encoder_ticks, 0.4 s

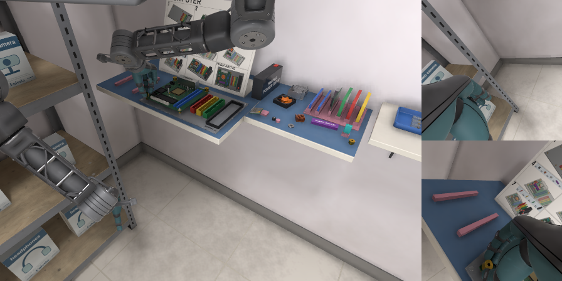R joints 41 9 -95 88 3 -81 98, 391 79 913, 0 0 -100, 100 -6 0, 14, tips 15 33 124, 23 61 124, 6 63 125, -10 40 64. L joints -9 7 -83 45 -48 -63 145, 75 111 632, -1 0 -100, -88 -48 1, 96, tips 15 12 123, 21 -106 124, 4 -106 125, -13 -107 122. Torso joints 577. Camera -371 -267 1364, 76 11 -64, 15 -99 0
2511,2148,962,3053,2082,1121,3157,14,15,33,124,23,61,124,6,63,125,-10,40,64,1949,2132,1108,2555,1508,1331,3696,96,15,12,123,21,-106,124,4,-106,125,-13,-107,122,577

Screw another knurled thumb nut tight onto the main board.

2538,2188,934,3081,2094,1228,3070,11,15,39,122,23,60,125,6,58,124,-10,40,65,1949,2130,1108,2550,1507,1332,3698,96,15,12,123,21,-106,124,4,-106,125,-13,-107,122,577
